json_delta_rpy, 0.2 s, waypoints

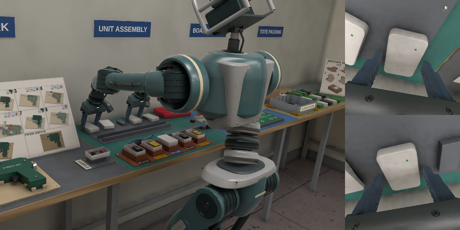R 675 -106 35, 35 1 -94, -2 100 0, 66. L 675 149 35, 31 3 -95, -9 100 0, 64. Base. Camera -705 987 618, 67 -67 -30, -68 -73 9

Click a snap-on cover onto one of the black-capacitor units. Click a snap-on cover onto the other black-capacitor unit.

{"right": {"position": {"x": 0.0, "y": 0.0, "z": -10.0}, "rotation": {"roll": 0.0, "pitch": -0.1, "yaw": 0.0}}, "left": {"position": {"x": 0.0, "y": 0.0, "z": -10.0}, "rotation": {"roll": 0.0, "pitch": -0.1, "yaw": 0.0}}}
